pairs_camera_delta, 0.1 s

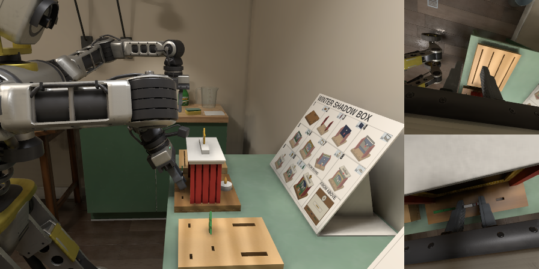R -58 136 841, 47 83 29, 8 29 -95, 26. L -103 -93 1075, -2 96 29, 100 0 8, 34. Base. Camera 409, 2 -96 -29

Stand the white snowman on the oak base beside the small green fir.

R: position x=+0 y=+3 z=+1 grip=-26 | L: position x=+0 y=+0 z=+0
